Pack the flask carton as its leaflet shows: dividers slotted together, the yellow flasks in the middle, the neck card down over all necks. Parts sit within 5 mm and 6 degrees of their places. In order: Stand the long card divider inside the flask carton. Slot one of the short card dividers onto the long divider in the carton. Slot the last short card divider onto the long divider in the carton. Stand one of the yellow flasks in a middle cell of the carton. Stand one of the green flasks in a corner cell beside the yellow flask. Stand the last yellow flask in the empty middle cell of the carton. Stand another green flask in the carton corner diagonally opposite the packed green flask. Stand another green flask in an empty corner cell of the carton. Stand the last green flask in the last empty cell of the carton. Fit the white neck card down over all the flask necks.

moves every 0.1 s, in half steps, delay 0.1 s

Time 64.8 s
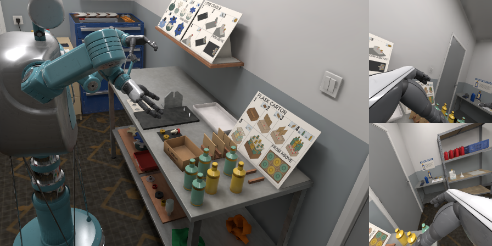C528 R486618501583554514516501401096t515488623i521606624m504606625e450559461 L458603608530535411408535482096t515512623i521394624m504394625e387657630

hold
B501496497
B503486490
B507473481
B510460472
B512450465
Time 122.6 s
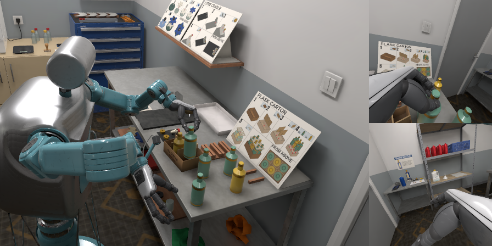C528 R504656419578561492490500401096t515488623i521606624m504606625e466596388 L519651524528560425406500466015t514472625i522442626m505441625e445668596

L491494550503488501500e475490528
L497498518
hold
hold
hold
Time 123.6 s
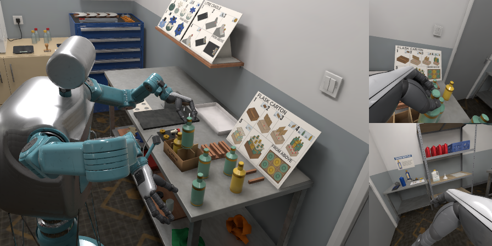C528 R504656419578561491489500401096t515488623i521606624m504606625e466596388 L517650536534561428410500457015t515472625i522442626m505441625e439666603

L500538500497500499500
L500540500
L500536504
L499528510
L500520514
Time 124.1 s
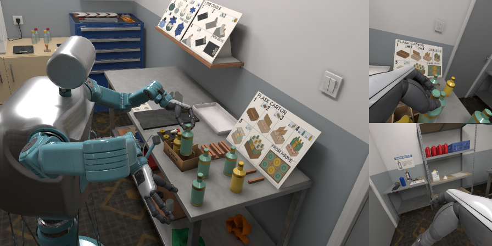C528 R504656420578561491490500401096t515488623i521606624m504606625e466596388 L517659536533559427409498458015t515472625i522442626m505441625e433670603

L499520510
L500524504
L500536500
L499544498t504481495m500504499
L499552498
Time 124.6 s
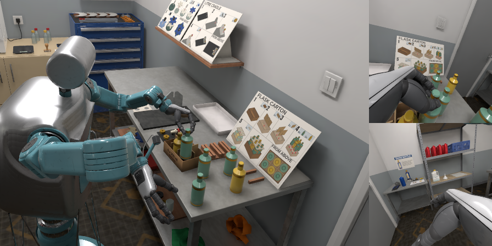C528 R504656419578561491490500401096t515488623i521606624m504606625e466596388 L517666538533559427409498458015t515472625i522442626m505441625e429672604

L498554497
L498544497
L499528498
L500512500
hold
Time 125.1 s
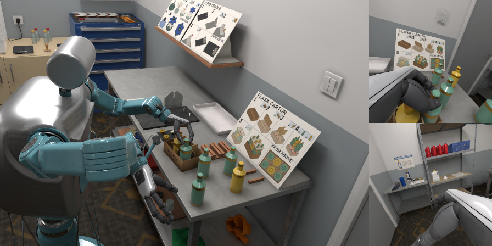C528 R504656420578561491490500401096t515488623i521606624m504606625e466596388 L517677537533559427409498458015t516472625i522441626m505441625e424677603

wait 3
Lt501491498i499507498m500502499
L501504502t501500500i500501500m500501500
Lt500501500i500499500m500499500
Lt500501500i500498500m500498500
L500502500t499501500i500498500m500497500
Lt499502500i500497500m500496500
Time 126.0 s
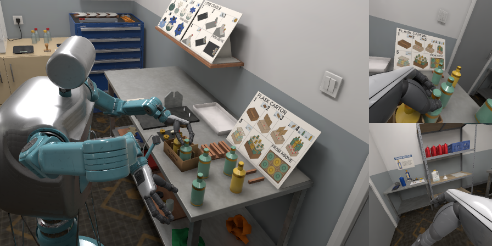C528 R504656419578561491490500401096t515488623i521606624m504606625e466596388 L517678537533559427409498458020t517474625i522439627m505440625e423677602

Lt499507499i500490499m500490500
Li499490499
Lt499503499
Lt499498500i499497500
hold
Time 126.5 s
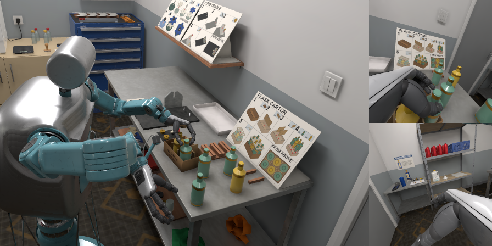C528 R504656419578561491490500401096t515488623i521606624m504606625e466596388 L517678537533559427410498457036t516480624i521429626m505430625e423677602

hold
hold
hold
L505474497t500504500i500496500m500495500
L515452490501500502500t500510500i500491500m500489500
L542454473504500502500t500512500i500489500m500488500
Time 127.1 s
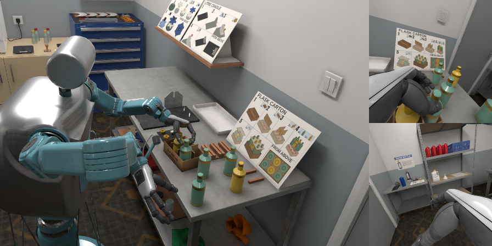C528 R504656420578561491490500401096t515488623i521606624m504606625e466596388 L517676537533559427410498457035t515478625i521428626m505429625e425677602

L569470459506500501500e587490455
L584482450506500501500e591488443
L586488448506500501500
L586490448507500500500
L586492448507500500500
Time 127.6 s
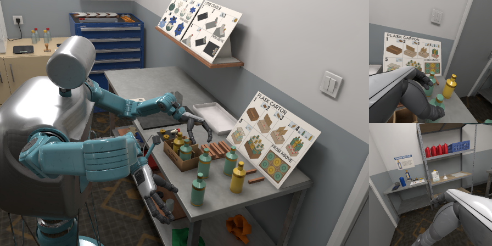C528 R504656419578561491489499401096t515488623i521606624m504606625e466596388 L534668527532563429409498458057t515490625i521417626m504417625e445674590

L587496447
L587498447504498500500
L587498450506498501500
L585498451504498500500
L582500453504498500500
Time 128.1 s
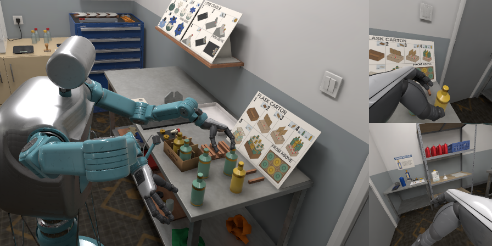C528 R504656420578561491489499401096t515488623i521606624m504606625e466596388 L557667513531567432409499458058t515490625i521417626m504417625e463666571

L570502458
L543500475
hold
hold
hold
